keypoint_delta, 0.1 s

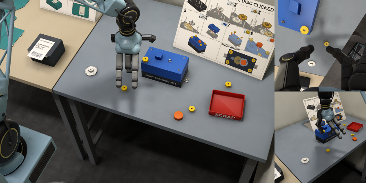R -98 1154 995, 0 100 0, -12 0 -99, 35, tips 0 -31 176, 30 125 157, 0 28 178, -30 124 157. Base. Camera 1291, -5 80 59, 100 6 0

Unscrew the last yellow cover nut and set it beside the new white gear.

R527490520524500496477500503t500500500i500500500m500500500r500500500 B500500500
